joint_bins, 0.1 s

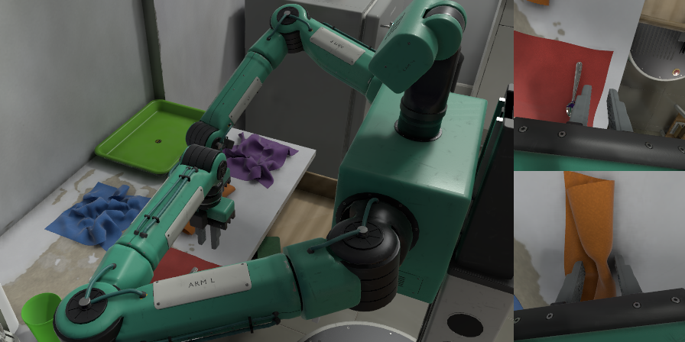R joints 101 25 -122 104 -87 61 -14, 538 -95 768, 0 -1 -100, -100 1 0, 41. L joints 83 39 -85 128 86 -94 -1, 423 116 872, 0 0 -100, -100 0 0, 22. Torso joints 537. Base. Camera 14 796 1692, 31 -72 -62, -91 -40 1

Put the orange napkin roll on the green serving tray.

128 128 128 126 129 129 126 114 128 128 128 128 128 128 128 51 128 128 128 128
